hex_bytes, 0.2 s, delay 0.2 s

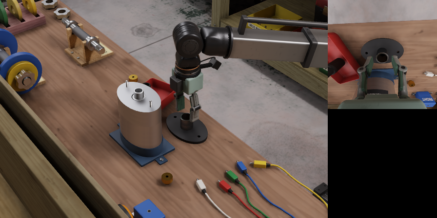R 44 946 1162, 0 100 0, 60 0 -80, 49. Camera 1011, -1 63 78, 100 2 0

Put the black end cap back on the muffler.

8007FF8528008008007D2
